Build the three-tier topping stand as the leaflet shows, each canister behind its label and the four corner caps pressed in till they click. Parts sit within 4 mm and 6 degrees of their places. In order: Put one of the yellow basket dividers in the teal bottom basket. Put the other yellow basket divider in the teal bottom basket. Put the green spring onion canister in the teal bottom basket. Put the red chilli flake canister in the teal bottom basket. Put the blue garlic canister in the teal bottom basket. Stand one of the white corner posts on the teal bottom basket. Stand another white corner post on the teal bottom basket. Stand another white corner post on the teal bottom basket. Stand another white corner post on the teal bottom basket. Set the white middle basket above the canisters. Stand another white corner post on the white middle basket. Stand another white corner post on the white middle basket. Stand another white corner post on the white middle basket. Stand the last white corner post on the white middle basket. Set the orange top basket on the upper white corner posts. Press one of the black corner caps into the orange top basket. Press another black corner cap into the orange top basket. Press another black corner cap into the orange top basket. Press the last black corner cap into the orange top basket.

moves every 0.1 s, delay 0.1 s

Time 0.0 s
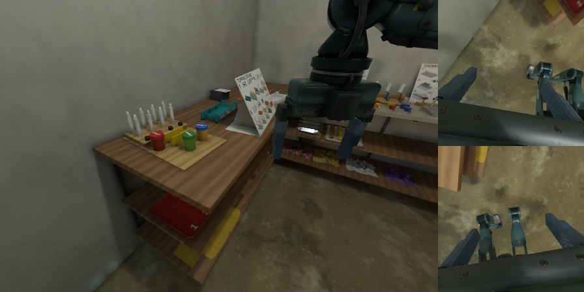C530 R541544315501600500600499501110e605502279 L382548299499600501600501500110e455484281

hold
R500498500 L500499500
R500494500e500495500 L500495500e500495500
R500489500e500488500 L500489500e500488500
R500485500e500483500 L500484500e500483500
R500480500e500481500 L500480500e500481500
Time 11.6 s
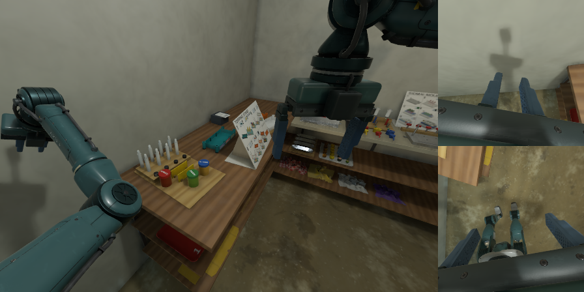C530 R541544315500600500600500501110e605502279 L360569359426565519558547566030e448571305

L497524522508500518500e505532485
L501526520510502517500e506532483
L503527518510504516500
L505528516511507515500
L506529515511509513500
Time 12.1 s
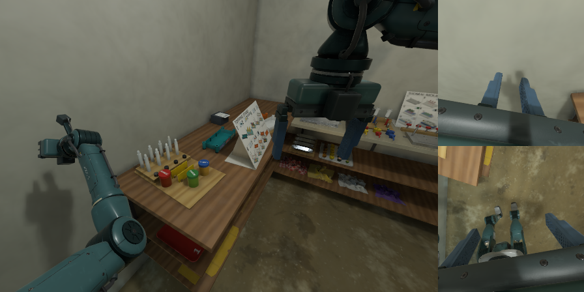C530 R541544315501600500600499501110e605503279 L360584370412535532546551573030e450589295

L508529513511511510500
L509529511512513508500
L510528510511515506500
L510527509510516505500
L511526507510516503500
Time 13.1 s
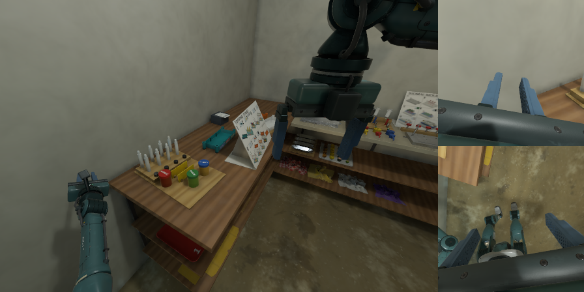C530 R541544315500600500600500501110e605503279 L371611379440503580576534556030e443611271

L513521511501518495500
L513519511499518493500
L513518511497518492500
L514517511495517491500
L513514510492515490500
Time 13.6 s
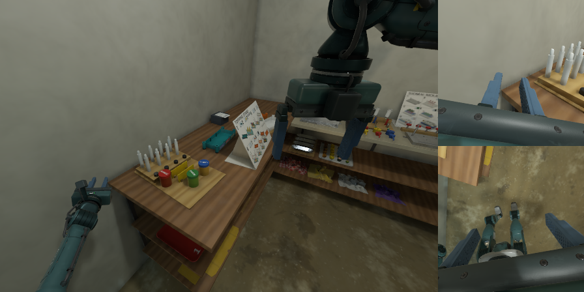C530 R541544315500600500600500501110e605503279 L379622385472509596594522525030e412609260

L511512508490514490500
L507511504489512490500
L503510500488510489500
L498509494487507489500
L495508490486504490500
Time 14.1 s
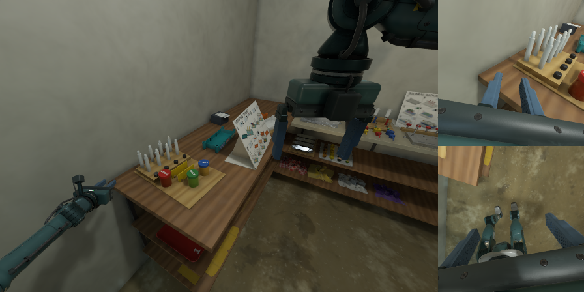C530 R541544315501600500600499501110e605503279 L382628386496531595600504503030e387587263

L493506487487502490500
L489505484488499490500
L488504482489497489500
L486503479489494489500
L482502476488492489500
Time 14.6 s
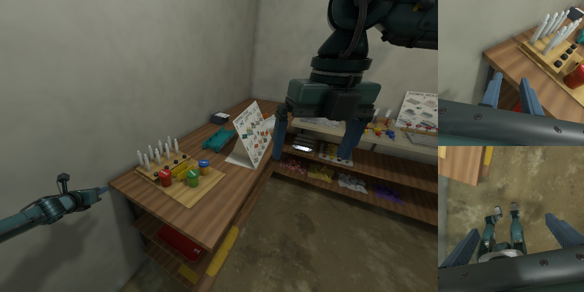C530 R541544315501600500600499501110e605503279 L376629378501550586599485508030e376565265

L481500475488489489500e489469495
L480499476489487490500e491478491
L485500478490486492500e493484491
L485497481490485493500e494489490
L487497481490485493500e495491490
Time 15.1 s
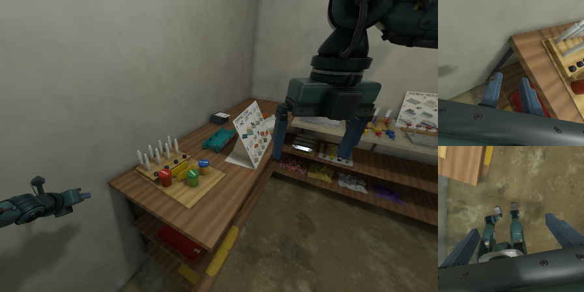C530 R541544315501600500600499501110e605502279 L366628366491567574589472536030e372553260

L489496481490486494500
L490496480490486494500
L491495480490485494500
L492495478489485494500
L493494477490485493500
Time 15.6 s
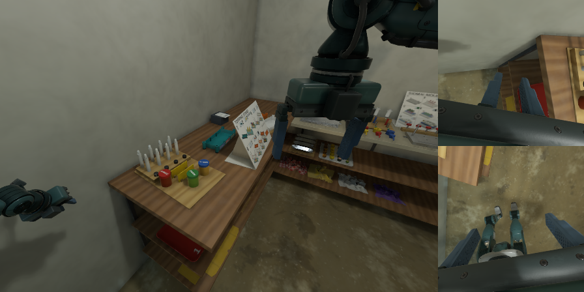C530 R541544315501600500600499501110e605502279 L361626354482581556572471564030e370549255

L493494476491485494500
L494495476491485494500
L494495475491484494500
L495496475492483495500
L496496474493483495500
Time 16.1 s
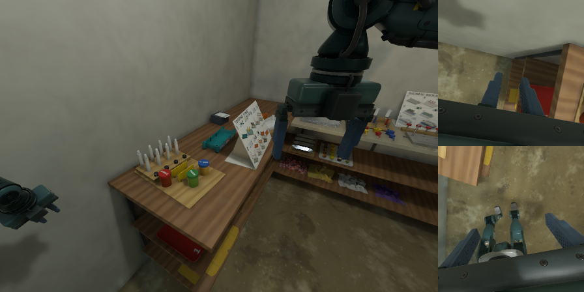C530 R541544315501600500600499501110e605503279 L358623341479591536545477586030e368547250

L498497474493483495500
L498498473493483496500
L499499473494483496500
L499500472495482496500
L501501472495482496500
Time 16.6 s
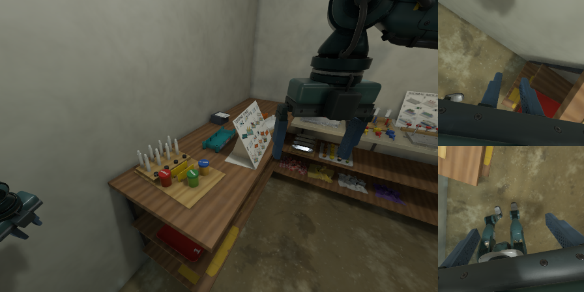C530 R541544315501600500600499501110e605503279 L357622326478596518513484598030e367546244

L502501473495482496500
L502501473495482497500
L503502473495482497500
L504503473495482497500
L504503473495482497500
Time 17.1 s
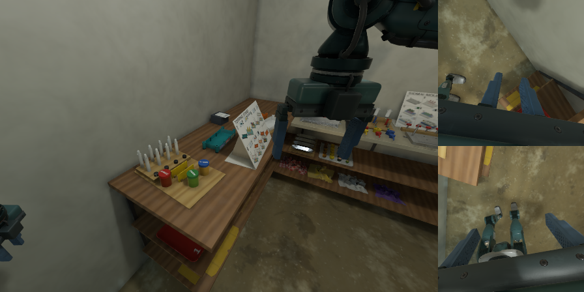C530 R541544315501600500600499501110e605502279 L359623311481598502478494597030e366545238

L505503474496483498500
L504502479497486499500
L503502485498490499500
L502501493498495499500
hold
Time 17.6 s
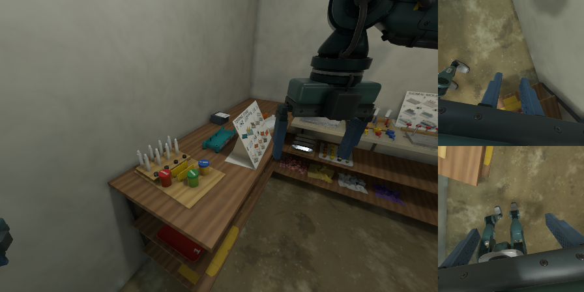C530 R541544315501600500600499501110e605502279 L361624301484598493457499590030e366544234

L500500500500500500500
hold
R500500500
hold
L500500500
L500499499499499499500
hold
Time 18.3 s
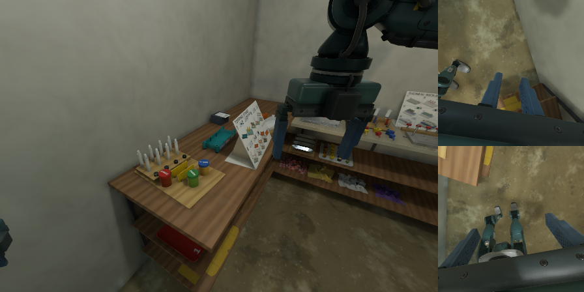C530 R541544315501600500600499501110e605503279 L361624301484598493456500590030e366544234

L500500500500500500500
hold
hold
L500500500
B501499501
B503497501
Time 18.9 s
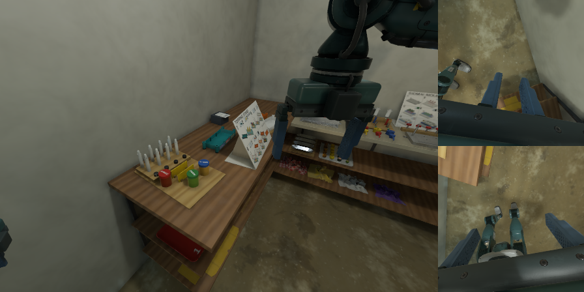C530 R541544315501600500600499501110e605503279 L361624301485599492456500590030e366544234

B506494502
B508492503
B510490505
B512488505
B514486506
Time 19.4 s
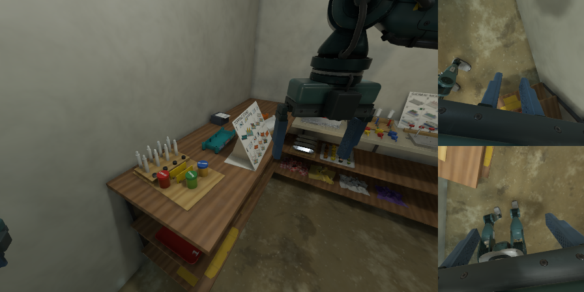C530 R541544315501600500600499501110e606503280 L361624301485599492456500590030e367544235

B516484507
B518483508
B520481509
B522479509
B523477510
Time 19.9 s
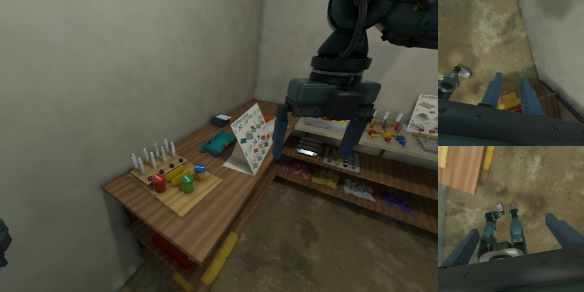C530 R541544315501600500600499501110e605503279 L361624301485599492456500590030e366544234

B525475511
B527473512
B529471512
B530470513
B532470514
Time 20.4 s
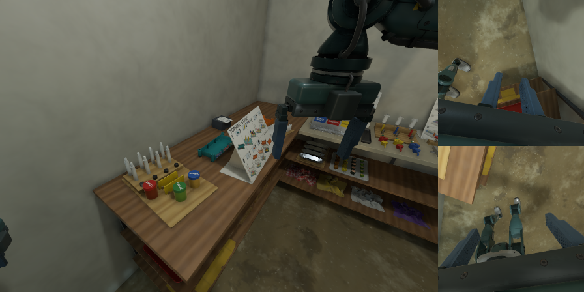C530 R541544315501600500600499501110e606503281 L361624301485599492456500590030e367544235

B533468514
B534467514
B535465515
B537465516
B538464516
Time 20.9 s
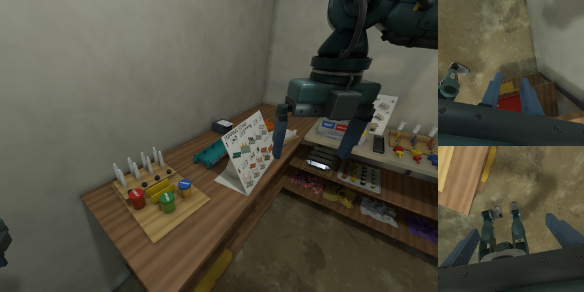C530 R541544315501600500600499501110e607503281 L361624301485599492456500590030e368544235

B538463517
B538462517
B540461517
B541461517
B541461517
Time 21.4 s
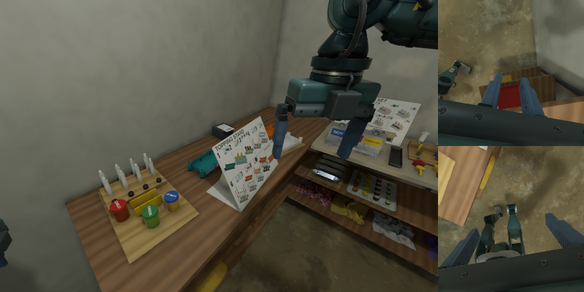C530 R541544315501600500600499501110e607503282 L361624301485599492456500590030e368545236

L500500500 B540461518
B540461518
B541460517
B541460517
B540461517
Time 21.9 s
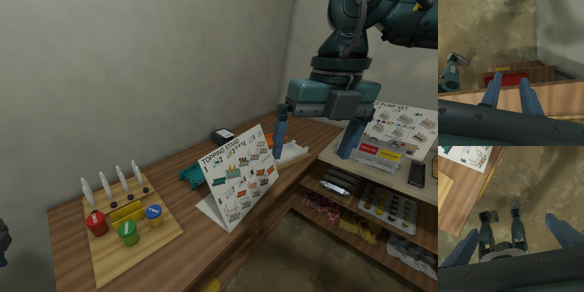C530 R541544315501600500600499501110e607503282 L361624301485599492456500590030e368544235

B540462517
B540462517
B539462517
B538463517
B538463516
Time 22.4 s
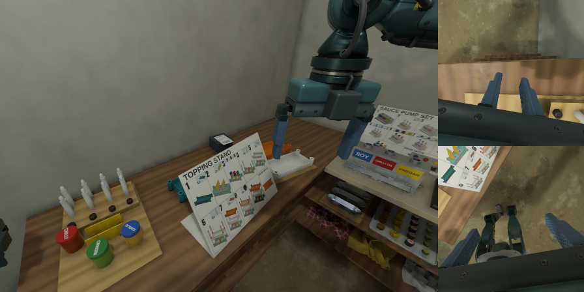C530 R541544315501600500600499501110e607502281 L361624301485599492456500590030e368544235

B537464516
B535465515
B534467515
B533468514
B532469514
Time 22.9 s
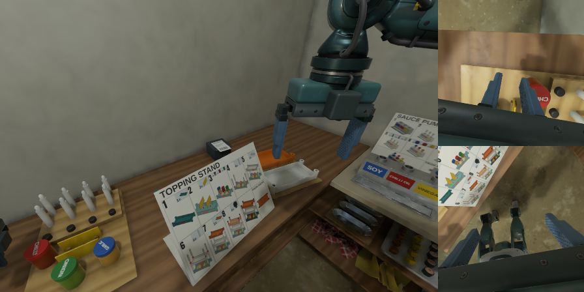C530 R541544315500600500600500501110e606503281 L361624301485599492456500590030e367544235

B530470513
B528472512
B527473512
B526475511
B524477510
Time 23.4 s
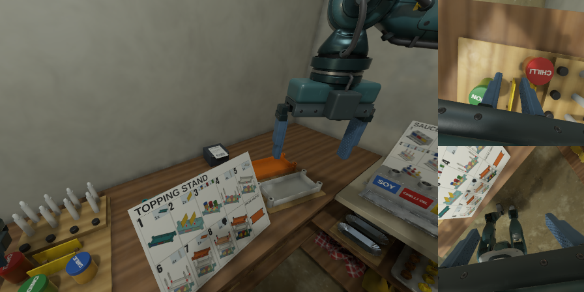C530 R541544315501600500600499501110e606503280 L361624301485599492456500590030e367544235

B522479509
B520480509
B518482508
B516484507
B514486506
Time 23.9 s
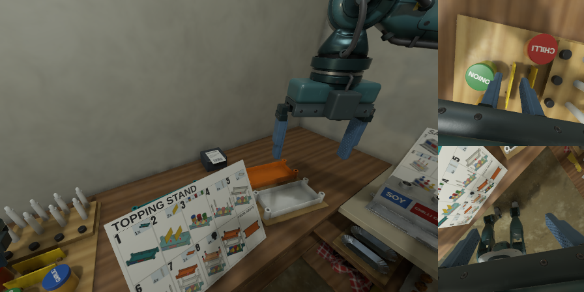C530 R541544315500600500600500501110e606503280 L361624301485599492456500590030e366544234

B512488505
B510490505
B508492504
B506494502
B504497501
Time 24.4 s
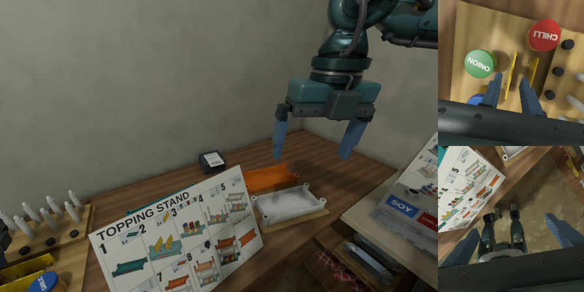C530 R541544315501600500600500501110e605503279 L361624301485599492456500590030e366544234

hold
hold
hold
hold
hold
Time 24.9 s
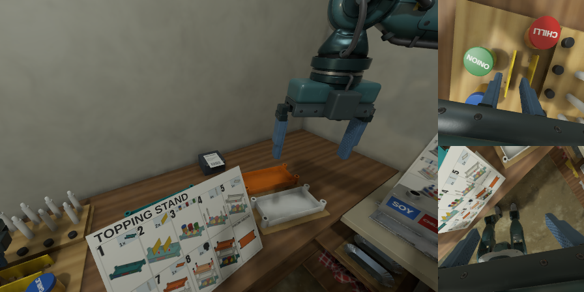C530 R541544315501600500600499501110e605503279 L361624301485599492456500590030e366544234

hold
hold
L503511502
L506522504500500500486
L506529505
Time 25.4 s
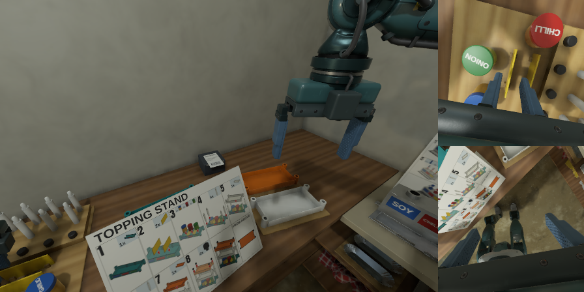C530 R541544315501600500600499501110e605503279 L362627301485599492456500590030e366545235

L504532504
L502529502
L501522501
L501512500
L500503500
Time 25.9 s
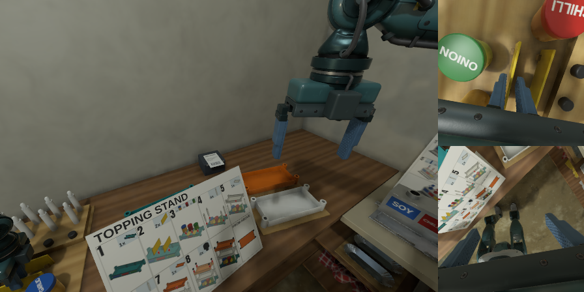C530 R541544315501600500600499501110e605503279 L363641303485599492456500590016e367548243

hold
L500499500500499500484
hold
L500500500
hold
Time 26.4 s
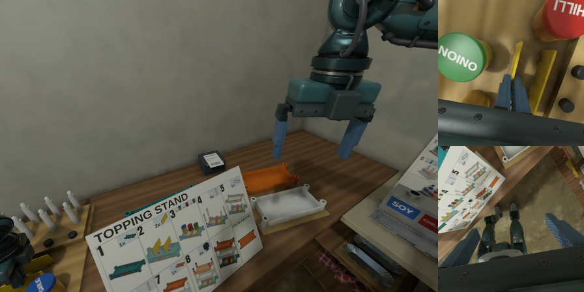C530 R541544315501600500600499501110e605503279 L363641303485599492455500589003e367548243

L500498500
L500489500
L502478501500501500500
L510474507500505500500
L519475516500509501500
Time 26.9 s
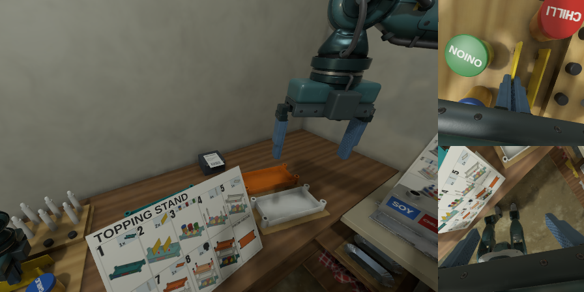C530 R541544315501600500600499501110e605503279 L365633304485599493458500591004e366547241

L530481524500513501500
L538486529500517500500
L540489530500518500500
L540489532500518500500
L541490532500518499500e510500534
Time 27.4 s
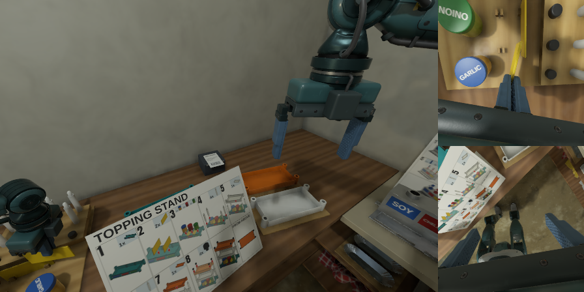C530 R541544315501600500600499501110e605503279 L384625319482598498487500599003e369549253

L541492531500518499500
L541493531500519500500
L541494531500519500500
L541495532501518500500
L541497531501518500500
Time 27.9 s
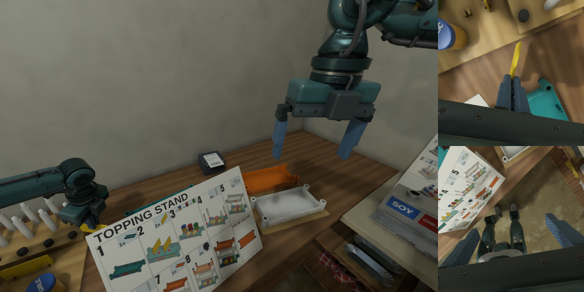C530 R541544315501600500600499501110e605502279 L407622336483598504522500598003e377550272

L542498531500518500500
L542499531500518500500
L541500531500518500500e529502531
L541502531500518500500e531501529
L541503531500519500500e534502528
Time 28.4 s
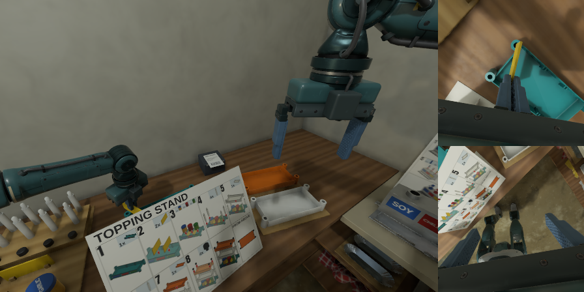C530 R541544315501600500600499501110e605503279 L430622354485598509554501584003e393552291

L541504531501519500500e536504526
L541504531501518500500e538503524
L540505529500518499500
L535507526500516499500
L528509520501513500500
